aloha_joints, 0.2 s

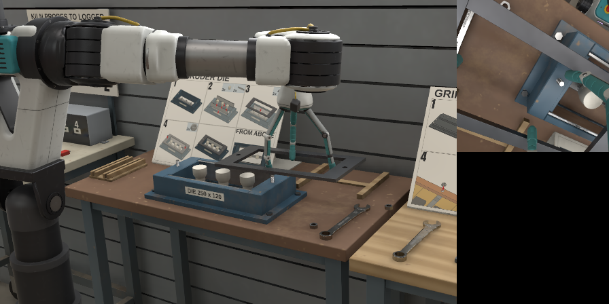R joints 77 75 -81 117 87 -83 -41, 491 -376 960, 1 8 -100, 12 99 8, 140, tips 0 -110 191, 52 29 205, -52 29 205. Torso joints 411. Base. Camera -872 -963 1467, 83 47 -30, 47 -88 -6
[1.337, 1.315, -1.416, 2.047, 1.526, -1.453, -0.724, 0.80, 0.000, -0.110, 0.191, 0.052, 0.029, 0.205, -0.052, 0.029, 0.205, 0.411, 0.000, 0.000, 0.000]

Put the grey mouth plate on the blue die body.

[1.355, 1.262, -1.435, 2.145, 1.520, -1.452, -0.582, 1.00, 0.000, -0.122, 0.184, 0.136, 0.060, 0.165, -0.136, 0.059, 0.165, 0.413, 0.000, 0.000, 0.000]
